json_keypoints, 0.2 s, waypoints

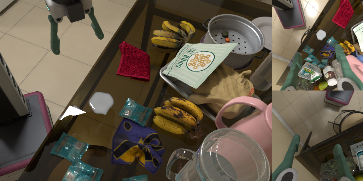R 562 -212 981, 0 0 -100, 0 100 0, 100. L 266 356 1034, 8 6 -100, -10 99 5, 97. Camera 693 277 1459, -48 30 -83, 40 91 10
{"right": {"points": [561.4, -211.6, 1101.1, 561.5, -271.7, 981.1, 561.5, -151.7, 981.0]}, "left": {"points": [256.3, 349.7, 1153.9, 259.5, 414.5, 1037.2, 271.6, 298.2, 1031.7]}}

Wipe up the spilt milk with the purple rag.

{"right": {"points": [561.8, -212.0, 1100.8, 561.8, -272.1, 980.8, 561.8, -152.1, 980.7]}, "left": {"points": [287.8, 358.1, 1133.3, 294.5, 415.5, 1018.9, 313.5, 327.8, 1011.4]}}
